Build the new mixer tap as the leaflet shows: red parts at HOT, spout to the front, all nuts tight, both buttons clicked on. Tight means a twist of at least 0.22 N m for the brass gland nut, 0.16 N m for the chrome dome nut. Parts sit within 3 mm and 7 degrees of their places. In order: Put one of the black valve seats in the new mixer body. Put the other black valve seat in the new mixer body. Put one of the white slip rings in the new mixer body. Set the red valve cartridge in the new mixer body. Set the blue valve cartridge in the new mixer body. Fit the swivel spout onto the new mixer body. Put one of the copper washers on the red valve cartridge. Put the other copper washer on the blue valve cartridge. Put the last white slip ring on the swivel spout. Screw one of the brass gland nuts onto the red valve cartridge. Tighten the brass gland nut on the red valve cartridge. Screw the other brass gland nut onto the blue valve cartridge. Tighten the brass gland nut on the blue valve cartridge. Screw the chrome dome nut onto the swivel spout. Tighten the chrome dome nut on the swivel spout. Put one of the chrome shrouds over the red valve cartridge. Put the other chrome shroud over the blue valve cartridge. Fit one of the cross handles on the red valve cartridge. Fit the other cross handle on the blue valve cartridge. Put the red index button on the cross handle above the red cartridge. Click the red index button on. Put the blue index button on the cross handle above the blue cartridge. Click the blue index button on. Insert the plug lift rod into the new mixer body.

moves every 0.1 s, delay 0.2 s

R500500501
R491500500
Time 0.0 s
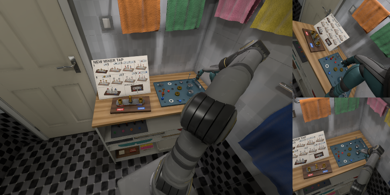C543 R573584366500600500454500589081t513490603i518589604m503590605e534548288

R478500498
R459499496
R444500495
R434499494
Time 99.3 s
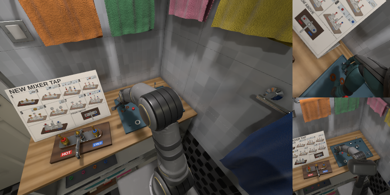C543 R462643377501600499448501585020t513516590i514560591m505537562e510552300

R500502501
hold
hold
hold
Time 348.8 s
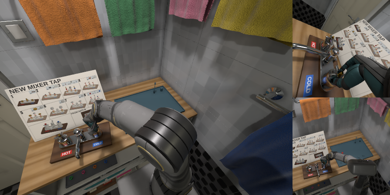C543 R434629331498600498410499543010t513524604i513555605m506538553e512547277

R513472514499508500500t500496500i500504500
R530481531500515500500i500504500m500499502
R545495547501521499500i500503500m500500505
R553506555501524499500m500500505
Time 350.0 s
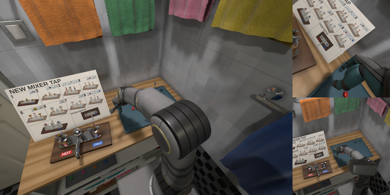C543 R465628363499600499441500581018t512518605i513560605m506536562e514547281

R537520541500517499500
R531521537501514499500
R521521528
R512518519501504500500
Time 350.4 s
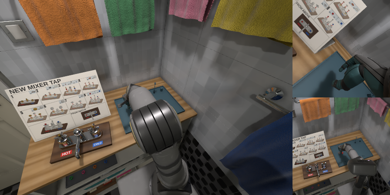C543 R476633375500600499456501590018t512518605i513560605m506536562e504550287

R506512511
hold
hold
hold
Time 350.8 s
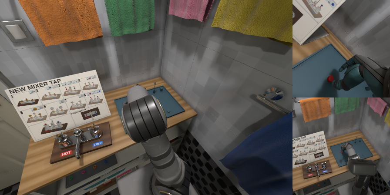C543 R480638381500600500461500592018t512518605i513560605m506536562e502552291

hold
R500507501
R500515501
R500522501
R501524501
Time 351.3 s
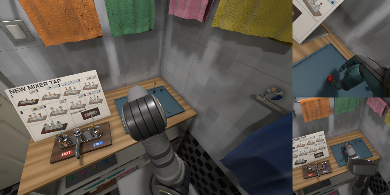C543 R480640381500600500461500592018t512518605i513560605m506536562e501553293

R501520501
R501515500
R500508500
hold
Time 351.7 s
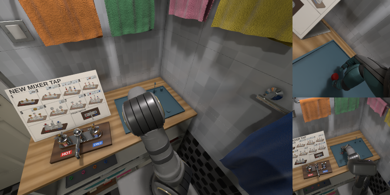C543 R480647382500600500461500592018t512518605i513560605m506536562e501554296

hold
hold
Rt500505500i500497500
Rt500507500i500494500
hold
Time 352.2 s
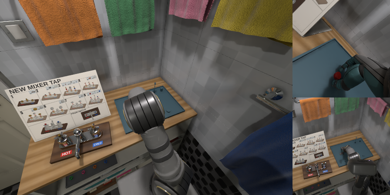C543 R480648382500600500461500592017t512518605i513560605m506536562e501554297

Rt500506500i500494500
Rt500506500i500494500
Rt501506500i501494500
Rt501505498i501496498
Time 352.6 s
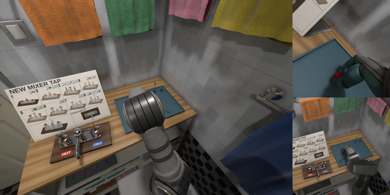C543 R480648382500600500461500592008t512525605i513554606m506536562e501554297

Rt501509497i501492497m500500498
Rt501512496i502489496m500500497
hold
Rt501512496i502488496m500500497
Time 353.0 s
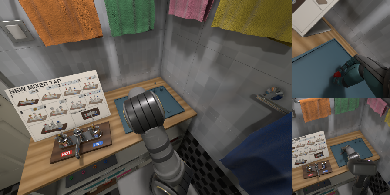C543 R480648382500600500461500592006t513526605i513553605m506536562e501554297

Rm500500497
hold
Rm500500497
hold
